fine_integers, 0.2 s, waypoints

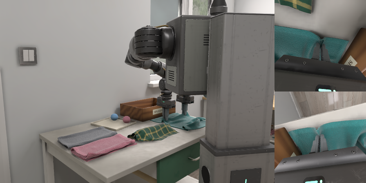R 647 -108 32, 2 1 -100, -83 -56 -3, 4. L 538 54 32, 2 1 -100, 83 56 2, 6. Base. Camera -784 442 410, 98 -16 -15, -16 -99 0
64703,-10780,3200,-27555,14603,-186,437,53830,5445,3217,14683,27641,327,606,0,0,0

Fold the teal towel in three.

65500,-10145,9844,-26077,13960,-1498,0,54795,6192,9916,14311,26972,2399,413,-1,0,-5
